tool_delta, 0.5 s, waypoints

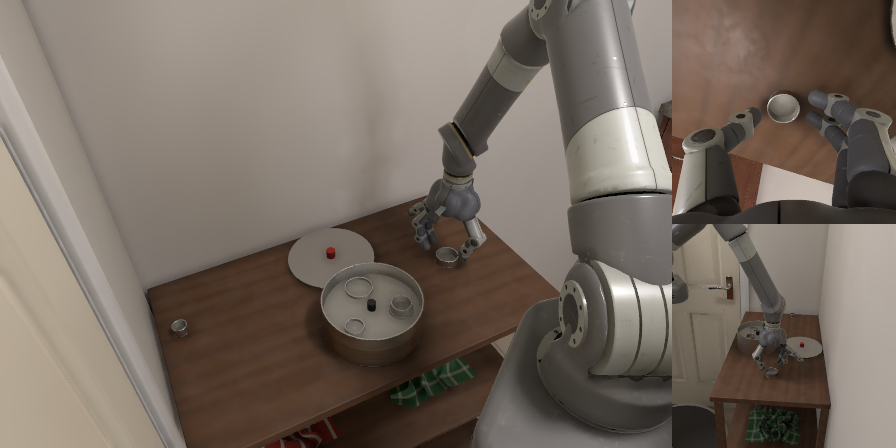R 225 813 883, -1 100 0, -74 -1 67, 61, tips 0 -43 176, 30 40 178, 0 41 179, -30 125 157. Base. Camera 870, -3 64 76, 100 4 0

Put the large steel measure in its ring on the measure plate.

R501501528501499500489t500505500i500496501m500494500r500501500 B500500500
